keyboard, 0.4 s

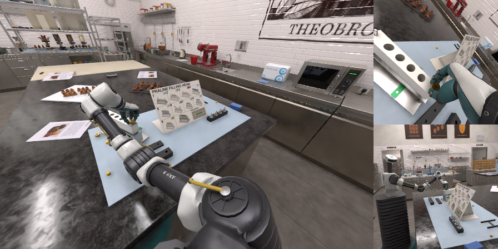R -294 395 567, -2 100 1, 32 0 95, 15, tips 19 33 123, 25 58 126, 7 67 127, -10 41 57, -22 41 52. Base. Head -58 34. Camera 563, 2 58 81, 100 -4 0

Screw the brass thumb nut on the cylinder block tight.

> d1 r1 s1 e11 x15 thumb 1 3 -1 middle 0 2 1 ring 0 1 -1 little 0 1 -1
